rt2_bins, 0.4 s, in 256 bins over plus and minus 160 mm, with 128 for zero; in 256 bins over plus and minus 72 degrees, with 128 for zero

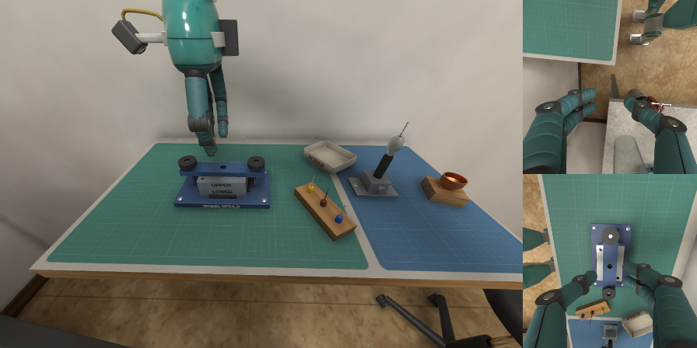R 431 73 113, -2 1 -100, 100 6 -2, 35, tips 0 -27 145, 12 26 147, -12 26 146. L 296 338 131, 0 0 -100, -100 -2 0, 38, tips 0 28 145, 12 -27 147, -12 -27 147. Base. Head 0 40. Camera 193 0 238, 76 0 -65, 0 -100 0

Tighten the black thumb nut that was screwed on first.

0 127 105 126 129 127 201 182 128 128 128 128 128 128 128 128 128 128 128 128 128 128 128 178 128 128 128 128 128 128 128 128 128 128 128 128 128 128
